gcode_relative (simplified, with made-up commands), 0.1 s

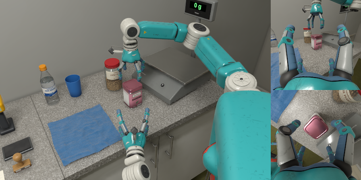R 478 -426 177, 1 0 -100, -69 -72 -1, 102, tips 0 -58 123, 57 0 124, 0 57 123, -57 0 123. L 411 -179 132, 27 -95 16, -72 -9 69, 126, tips 0 73 123, 73 0 123, 0 -73 123, -73 0 123. Camera 245 425 750, 20 -77 -60, -97 -23 -3

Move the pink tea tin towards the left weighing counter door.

T1 G91 G1 X-1.2 Y-0.2 Z-6.4 A0.0 B0.0 C0.0 S97.2
T1 M100 (thumb) 0.0 5.2 0.0
T1 M100 (index) -4.5 0.0 -0.1
T1 M100 (middle) 0.0 -4.4 -0.7
T1 M100 (ring) 4.5 0.0 -0.7
